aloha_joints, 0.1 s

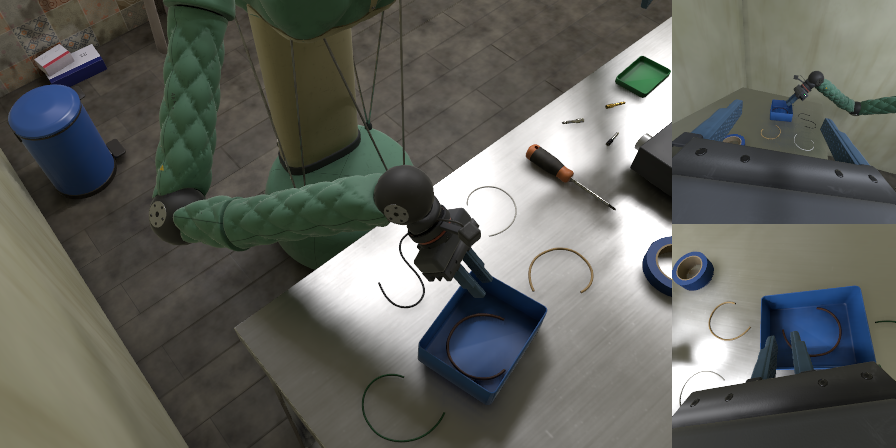R joints 41 35 -33 109 -133 80 13, 855 -175 958, 56 33 -76, 51 -86 0, 20. L joints 26 56 -8 116 122 -50 130, 716 309 1179, 37 -93 -7, -93 -36 -11, 110. Torso joints 663. Camera 1199 -558 1869, -52 22 -83, 50 86 -8
[0.453, 0.984, -0.141, 2.024, 2.133, -0.875, 2.265, 1.00, 0.719, 0.614, -0.582, 1.905, -2.327, 1.388, 0.219, 0.18, 0.663]

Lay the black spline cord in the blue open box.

[0.454, 0.984, -0.142, 2.023, 2.133, -0.875, 2.265, 1.00, 0.662, 0.648, -0.553, 2.002, -2.436, 1.423, 0.388, 0.19, 0.663]
